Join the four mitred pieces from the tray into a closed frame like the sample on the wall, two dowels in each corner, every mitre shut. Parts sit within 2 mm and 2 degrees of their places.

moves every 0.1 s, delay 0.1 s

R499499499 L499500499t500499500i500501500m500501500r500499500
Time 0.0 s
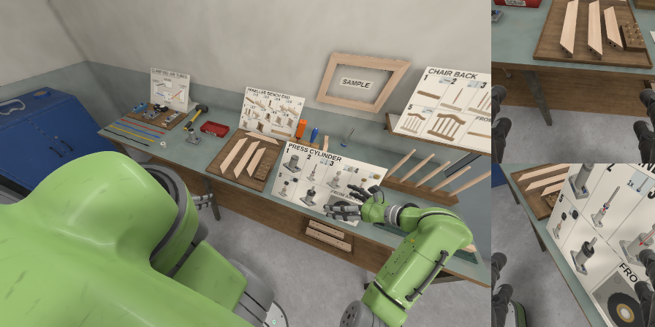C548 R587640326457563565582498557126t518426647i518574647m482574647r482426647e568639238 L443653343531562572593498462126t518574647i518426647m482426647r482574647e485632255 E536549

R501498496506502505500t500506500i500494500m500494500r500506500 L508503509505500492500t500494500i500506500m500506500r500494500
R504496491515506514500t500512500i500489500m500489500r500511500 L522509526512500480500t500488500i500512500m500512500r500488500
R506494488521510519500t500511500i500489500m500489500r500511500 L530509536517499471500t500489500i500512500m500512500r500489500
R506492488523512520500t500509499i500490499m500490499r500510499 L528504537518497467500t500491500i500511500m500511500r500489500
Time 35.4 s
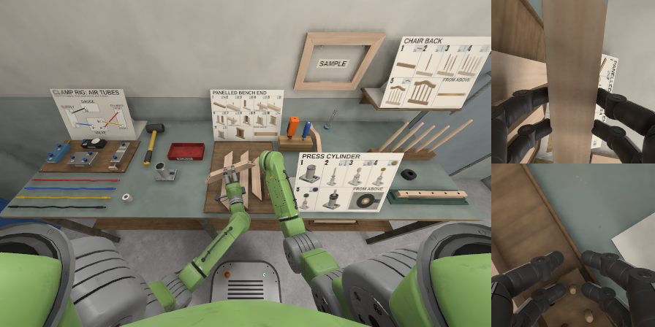C553 R535681363521591535586500448016t518484647i518516646m482515646r482484646e539638268 L479668360481508598486401505037t518525645i518473646m482473646r482526646e443647241 E500554

Rt500505500i500495500m500495500r500504500
Rt500505500
Rt500501500i500499500m500499500r500502500
Rt500504498i500494498m500495498r500505498
Rt500507497i500489496m500490496r500510496
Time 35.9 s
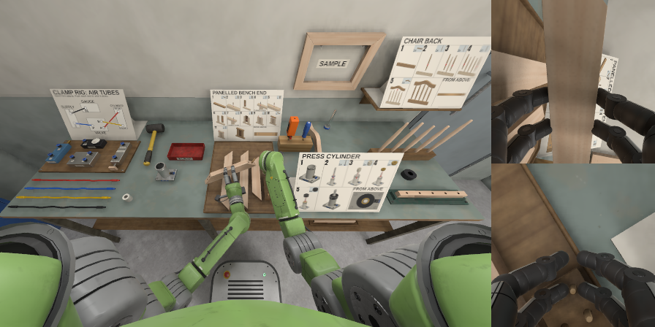C553 R535681363521591535586500448007t518489647i518512647m482512646r482488646e539638268 L479668360481508598486401505037t518525645i518473646m482473646r482526646e443647241 E500554

Rt500508497i500489496m500489496r500511496
Rm500490496
Rt500499500i500501500m500497499r500502499
Rt500497502i500505502m500501501r500500501
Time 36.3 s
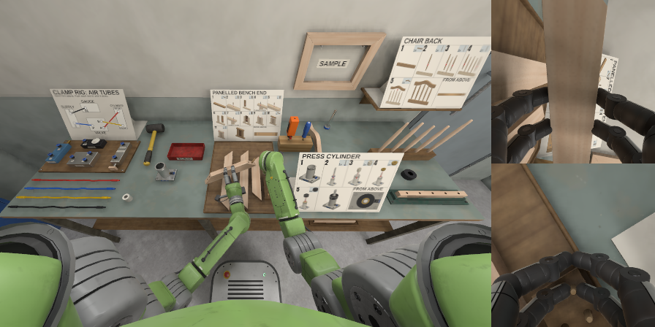C553 R535681363521591535586500448000t518493645i518506645m482510646r482490645e539638268 L479668360481508598486401505037t518525645i518473646m482473646r482526646e443647241 E500554

hold
R500498499t500498501r500501501
R500495499m500500501r500501501
R500489500
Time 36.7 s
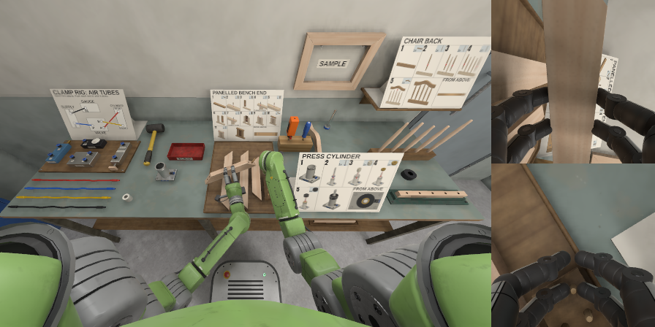C553 R535681363521591535586500448004t518490647i518510646m482511647r482489647e539638268 L479668360481508598486401505037t518525645i518473646m482473646r482526646e443647241 E500554

R500480500m500499500
R498472500499500502500
R487463509493505513500m500498499r500502499
R475456522487511525500
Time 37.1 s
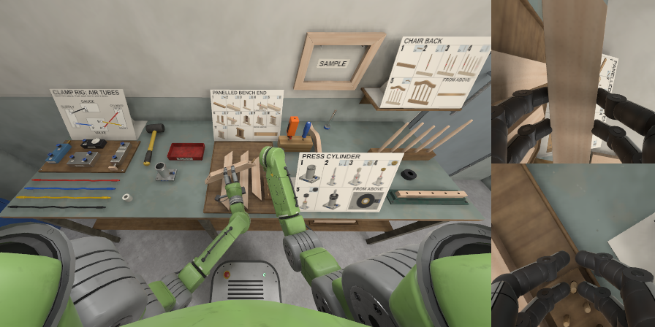C553 R534674363520592534586500448004t518490646i518510646m482511647r482489648e539637270 L479668360481508598486401505037t518525645i518473646m482473646r482526646e443647241 E500554

R468452530482515531500m500498499
R466453530479515531500
R467467521481512525500m500498499
R470486510486509518500r500502499
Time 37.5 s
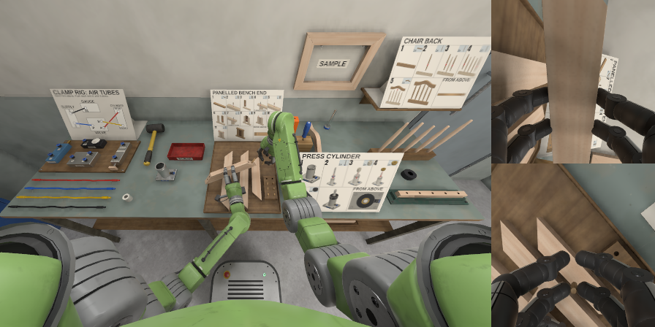C554 R522656374487598512570518431004t518490646i518510646m482511647r482489647e539621295 L479668360481508598486401505037t518525645i518473646m482473646r482526646e443647241 E500554

R477502500492505510500m500498499
R485508495
R492508495m500497499r500502499
hold
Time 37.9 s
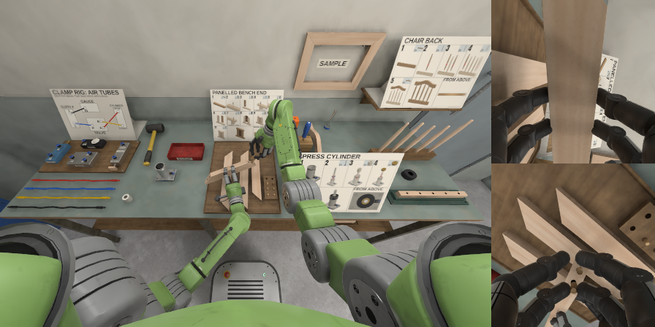C554 R511654376471596500561519423005t518490646i518510646m482511647r482489647e538616302 L479668359481508598486401505037t518525645i518473646m482473646r482526646e443646240 E500554

R500500499r500502498
hold
hold
R498502498
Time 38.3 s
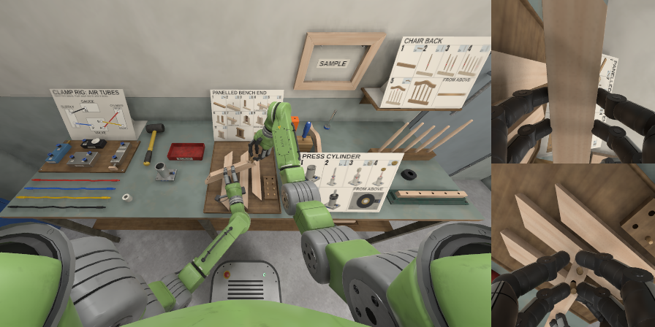C554 R511655375471596500561519423005t518490646i518510646m482511647r482489646e538617301 L479668360481508598486401505037t518525645i518473646m482473646r482526646e443646240 E500554

R496504497
R496504496r500503500
R497503497
R498503498
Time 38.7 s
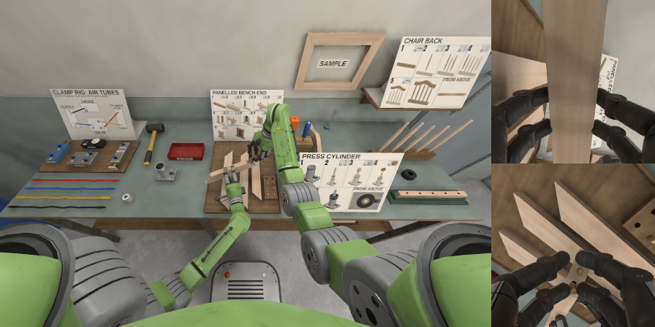C554 R510656375471596500561519423005t518490646i518510646m482511647r482489646e538618301 L479668360481508598486401505037t518525645i518473646m482473646r482526646e443647241 E500554

hold
hold
hold
R498500498
R498501498m500497499
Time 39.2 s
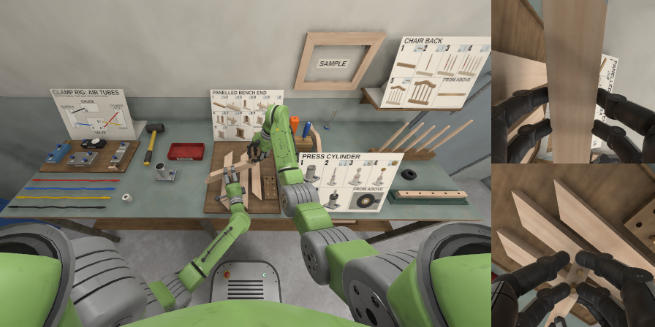C554 R509657375471596500561519423005t518490646i518510646m482511647r482489647e537618300 L479668360481508598486401505037t518525645i518473646m482473646r482526646e443647240 E500554

hold
R499500499
Rr500503499
hold
Rt500497500i500503500m500500499r500500499
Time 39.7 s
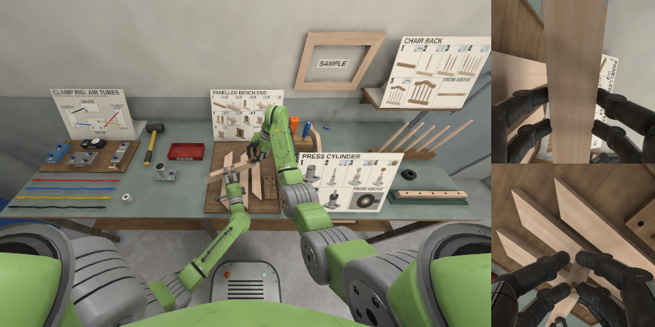C554 R508658375471596500561519423005t518490646i518510646m482511647r482490647e537618300 L479668360481508598486401505037t518525645i518473646m482473646r482526646e443647240 E500554

R501499498t500494500i500506500m500503499r500496499
R501498499m500504499r500495499
R503496500m500504499
R505493500m500503500r500497500
R510489499501500498500m500502501r500499501
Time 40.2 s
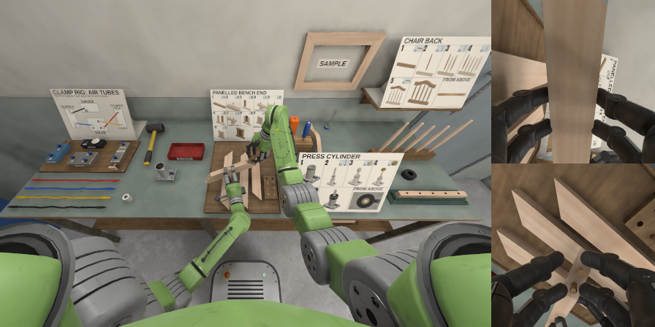C554 R509657375471596500561519423016t518484646i518516646m482514645r482485646e537618301 L479668360481508598486401505037t518525645i518473646m482473646r482526646e443647241 E500554

R515488494503500495500r500499501
R518500475507500488500
R518514456510499480500 L500497499500500502500
R518521445511499476500 L499485504500501508500
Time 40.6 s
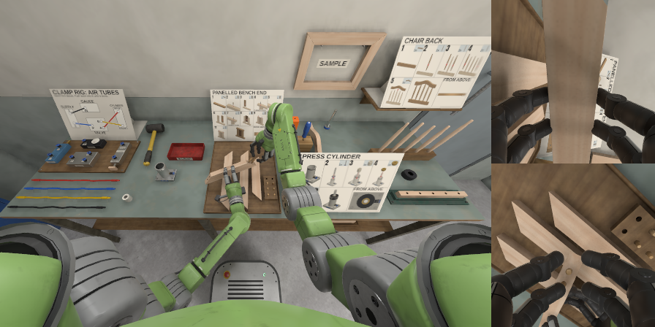C554 R515655371479598506563518424016t518484646i518516646m482516646r482484647e538620295 L479668359481508598486401505037t518525645i518473646m482473646r482526646e443646240 E500554

R518522444511499475500 L498474510500502516500
R518524445511499475500 L499477510500502524500
R518526449510499476500 L499485507500501530500
R514530463507499482500 L500490504501501533500
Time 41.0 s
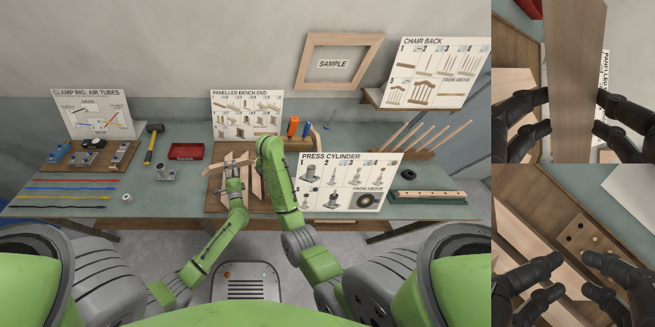C553 R523664349513597522568508427016t518484646i518516646m482516646r482484647e537633268 L479661364482503598507400505037t518525645i518473646m482473646r482526646e444646242 E500554

R508531479503500490500 L500490504501500533500t500467484
R504521491501500496500 L499491504501499534500
L499490504501499533500
L500491504501498533500
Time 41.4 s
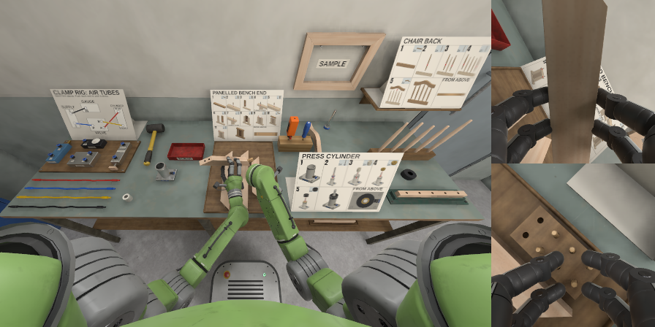C553 R527675339529591528569501428016t518484646i518516646m482516646r482484647e540639254 L479656366483493598554416503037t518526645i518473646m482473646r482526646e445646243 E500554

L500489503501497533500
L499490503501496533500
L499490503501496532500
L500490504501495532500
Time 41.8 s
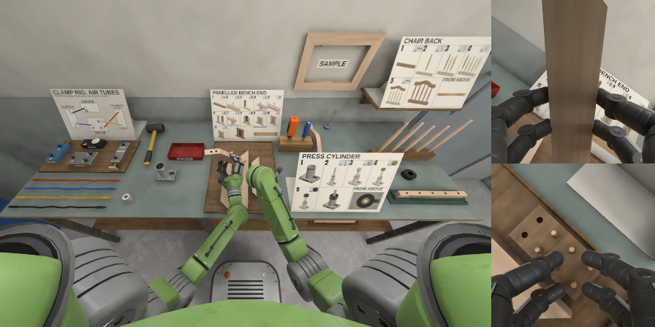C553 R527675339529591528569500428016t518484646i518516646m482516646r482484647e541639254 L479652367485484597587450505037t518526645i518473646m482473646r482526646e446646244 E500554

L500490504502495531500
L499494502502497519500
L500498499501499507500
L500498499
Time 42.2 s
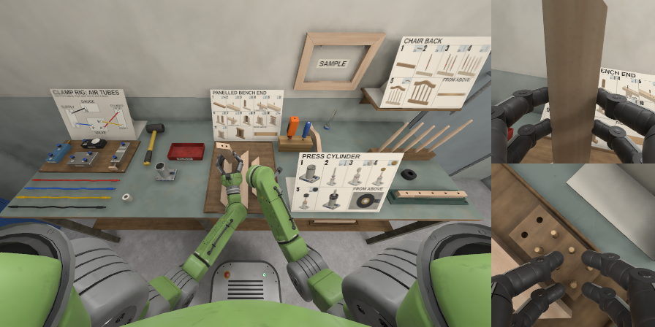C553 R527675339529591528569500428016t518484646i518516646m482516646r482484647e540639254 L479649369487475596599488510037t518526645i518473646m482473646r482526646e447646245 E500554

L500498499
R500501499
R500507499500500499500
R500512500
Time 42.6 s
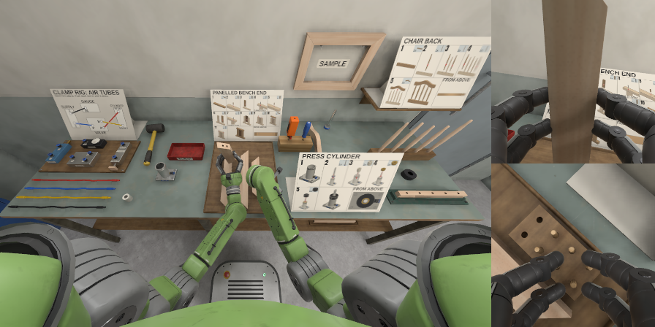C553 R527675339529591528569500428016t518484646i518516646m482516646r482484647e541639254 L479649369487475596599489511037t518526645i518473646m482473646r482526646e447646246 E500554

R500513500
R500511499
R500506498
R500502498
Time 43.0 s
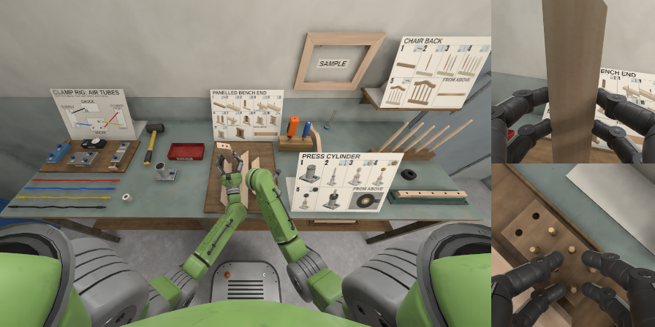C553 R527680339530591528569500428016t518484646i518516646m482516646r482484647e541640253 L479649369487475596599489510037t518526645i518473646m482473646r482526646e447646245 E500554

hold
hold
Rt500505500i500495500m500495500r500505500
hold
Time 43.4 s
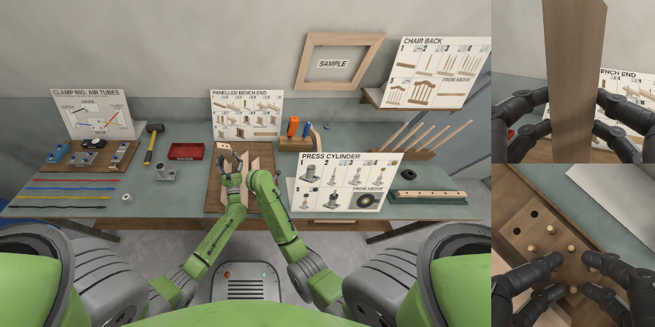C553 R527681339530591528569500428016t518484646i518516646m482516646r482484647e541640253 L479649369487475596599489510037t518526645i518473646m482473646r482526646e447646246 E500554

Rt500505500i500495500m500495500r500505500
R501500499t500502499i500496498m500496498r500504498
Rt500506498i500491497m500491497r500509497
Rt500507497i500489495m500489495r500512495
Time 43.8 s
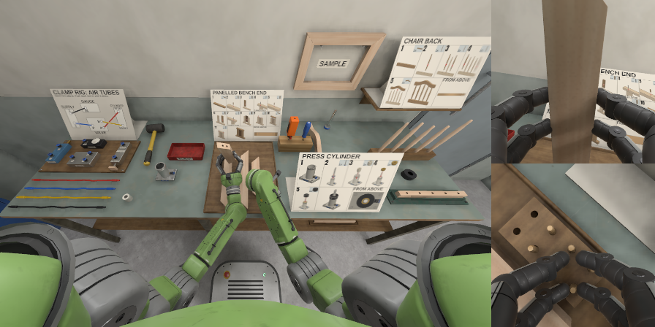C553 R527681339530591528569500428004t518490646i518510646m482510646r482489646e541640253 L479649369487475596599489510037t518526645i518473646m482473646r482526646e447646246 E500554

Ri500491497
Rt500497502i500504502m500501501r500500501
hold
Rm500501501
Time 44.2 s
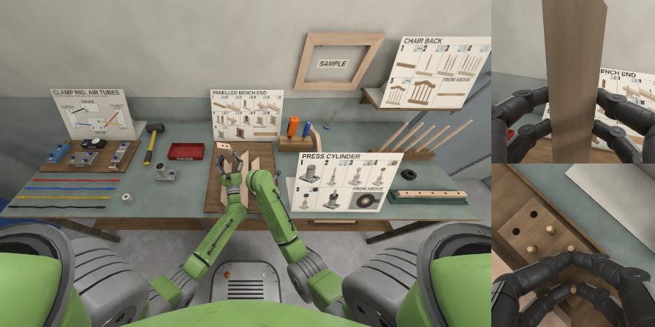C553 R527681339530591528569500428000t518491646i518507645m482510646r482490646e541640253 L479649369487475596599489510037t518526645i518473646m482473646r482526646e447646246 E500554

Rt500499500
hold
R500498499m500499500
R500493499
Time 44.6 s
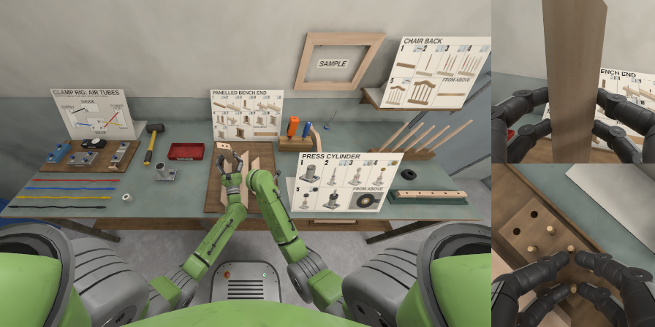C553 R527681339530591528569500428004t518490647i518509646m482511647r482489647e541640253 L479649369487475596599489510037t518526645i518473646m482473646r482526646e447646246 E500554

R500486500
R500477499
R496467502501501502500e496495508
R486456508504501509500m500498500e493493514
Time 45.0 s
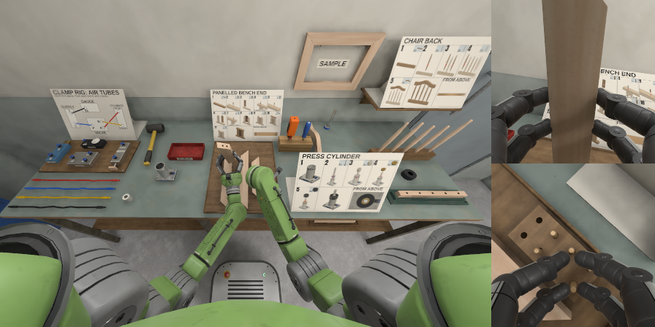C553 R527674339529591528569500428004t518490646i518509646m482511647r482489647e540639254 L479649369487475596599489510037t518526645i518473646m482473646r482526646e447646246 E500554

R477448515506501515500e492490521
R474445517506501517500m500498499r500502499
R474445517505501518500
R474444517505500518500
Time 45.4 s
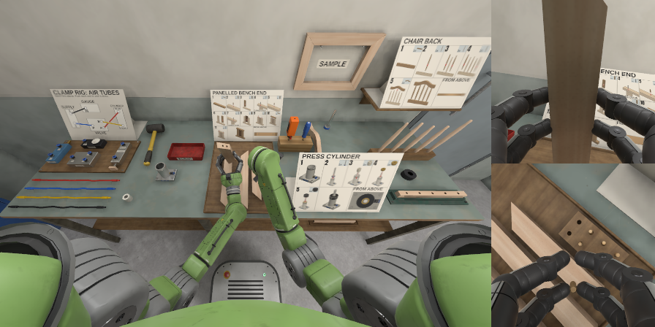C553 R516650346508593537565523428004t518490646i518509646m482511647r482489647e537633264 L479649369487475596599489510037t518526645i518473646m482473646r482526646e447646246 E500554

R474444517505500518500m500498499
R474445517505501519500
R474445516505501519500e494478527 Le500501500
R475444516504500519500e495476527
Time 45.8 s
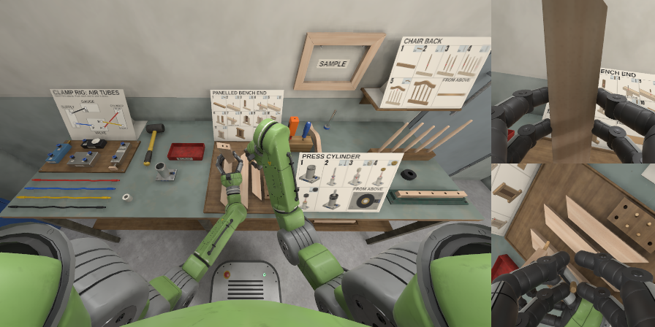C553 R506629354487589543557542429004t518490646i518510646m482511647r482489647e534628273 L479649369487475596599489511037t518526645i518473646m482473646r482526646e447646246 E500554

R474453516503500517500e493481526
R472473515503500514500r500503499e492491520
R473493511502500509500e492502512 Le500502500
R480505506
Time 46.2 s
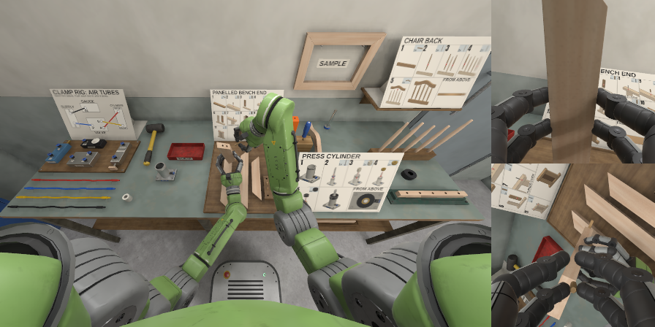C554 R493613361467582546545557431004t518490646i518510646m482511647r482489647e530619284 L479648369487475596599489511037t518526645i518473646m482473646r482526646e447646245 E500554

R488508502
L500499498500500500500
R500501499m500497499
L501499499
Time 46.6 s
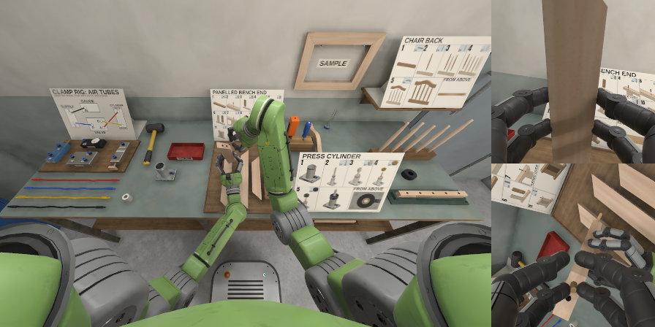C554 R490615362466582547545558432004t518490646i518510646m482511647r482489647e529621284 L479649369487475596599489511037t518526645i518473646m482473646r482526646e447646245 E500554

hold
R499500499
R497502498
R495503497
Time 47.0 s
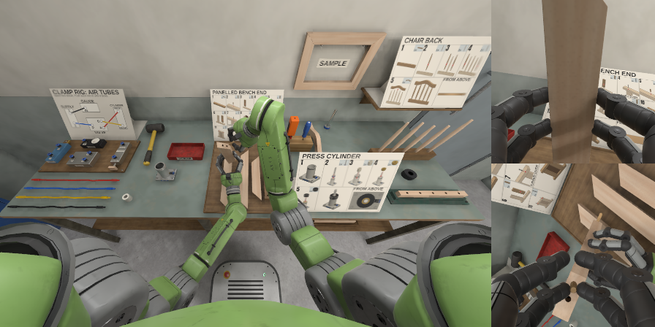C554 R489616362466582547545558432004t518490646i518510646m482511647r482489647e529621284 L479649369487475596599489511037t518526645i518473646m482473646r482526646e447646245 E500554

R496503498
R497502499
R498502499
R499501499
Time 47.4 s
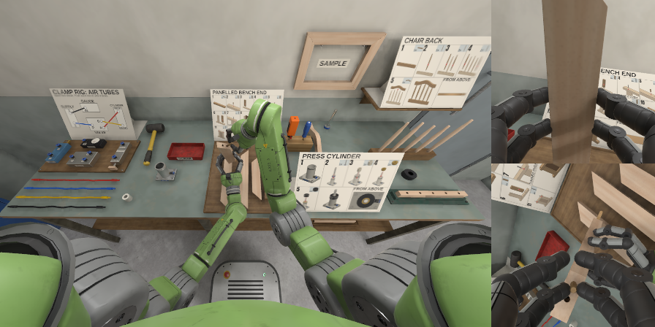C553 R488617362466582547545558432004t518490646i518510646m482511647r482489647e529622284 L479649369487475596599489511037t518526645i518473646m482473646r482526646e447646245 E500554

Rr500503499
R500499499
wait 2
R499500499
R498501499
hold
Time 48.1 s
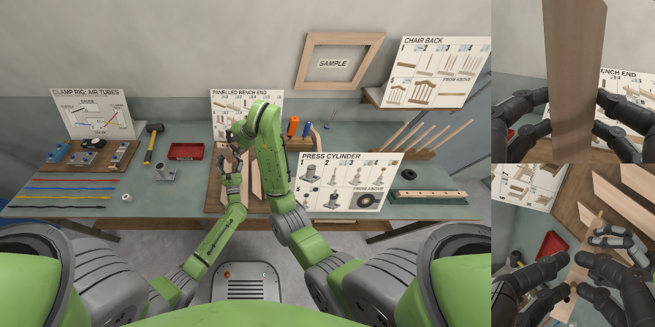C553 R487618362466582547545558432004t518490646i518510646m482511647r482490647e529622284 L479649369487475596599489511037t518526645i518473646m482473646r482526646e447646245 E500554

Rm500496498
hold
Rr500504499
Rt500497500i500504500m500500499r500500499
R501499499t500494500i500506500m500504499r500497499
R501498499m500505499r500496499
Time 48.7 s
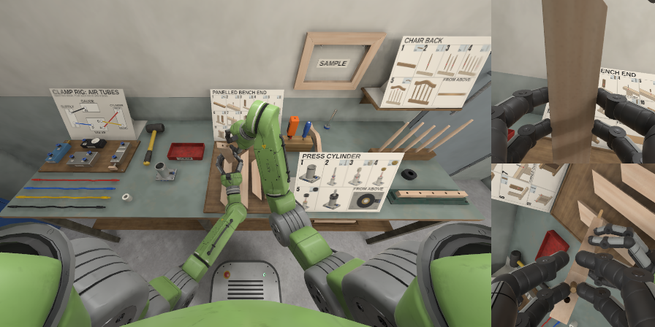C553 R487618362466582547545558432007t518488646i518511646m482511646r482489646e528622284 L479649369487475596599489511037t518526645i518473646m482473646r482526646e447646245 E500554

R503496498m500505500r500496500
R506494497m500503501
R512491496500500499500r500498501
R518493494499500497500
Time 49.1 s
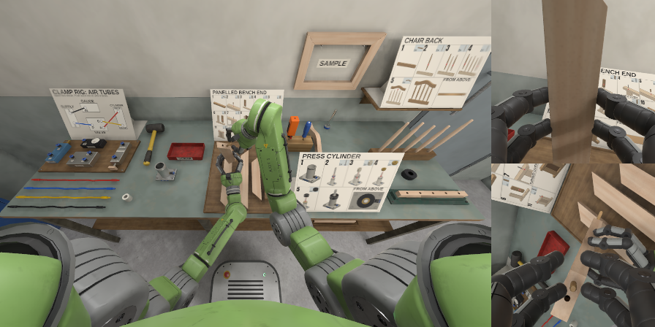C554 R489616362467582547545558432015t518484646i518515646m482516646r482485646e529622284 L479649369487475596599489511037t518526645i518473646m482473646r482526646e447646245 E500554

R525513494498500491500
R529535494497500485500
R531547494497499481500
R531549494496499481500
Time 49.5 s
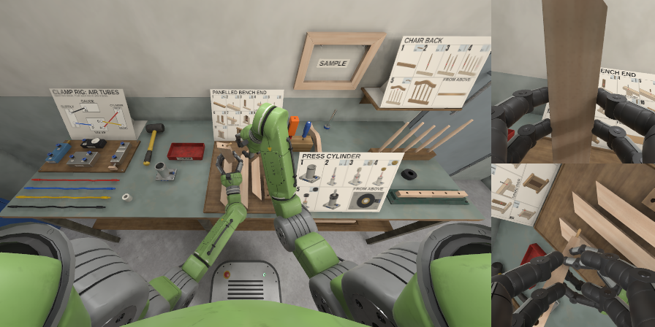C553 R500625360479587544553548430016t518484646i518515646m482516646r482484647e532622280 L479649369487475596599489511037t518526645i518473646m482473646r482526646e447646245 E500554

R530550494495499481500
R530549495495500481500
R530549495495500481500
R530549495495499481500
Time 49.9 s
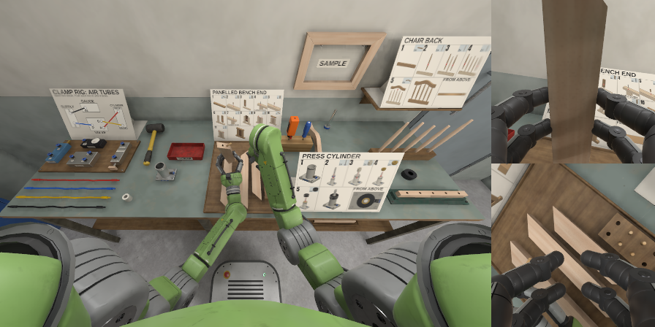C553 R513646357503593538564527428016t518484646i518515646m482516646r482484647e534628273 L479649369487475596599489511037t518526645i518473646m482473646r482526646e447646245 E500554

R530549494494499482500
R529548494494499483500
R520544496496500488500
R510537498498500494500
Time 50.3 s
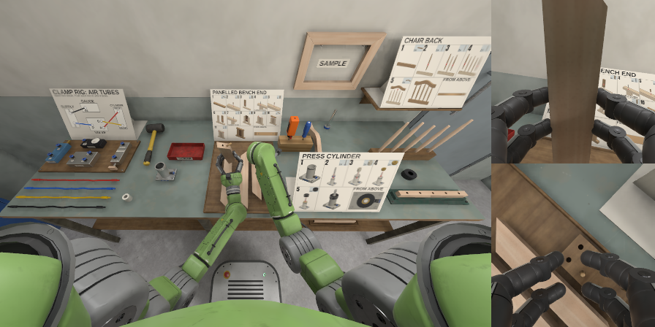C553 R526667355526592529569503428016t518484646i518515646m482516646r482484647e536632269 L479649369487475596599489511037t518526645i518473646m482473646r482526646e447646245 E500554

R503521499
R501507498500500499500
hold
hold
